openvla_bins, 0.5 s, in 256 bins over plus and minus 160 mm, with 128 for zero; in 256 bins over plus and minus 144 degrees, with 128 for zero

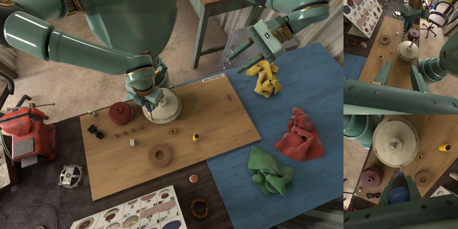R -86 -38 639, 0 38 92, 88 44 -18, 29. L 206 -164 545, -67 48 56, -33 -88 35, 45. Base. Camera 801, 0 -38 -93

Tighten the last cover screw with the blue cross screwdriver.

126 129 127 128 107 77 44 128 128 128 128 128 128 105 128 128 128
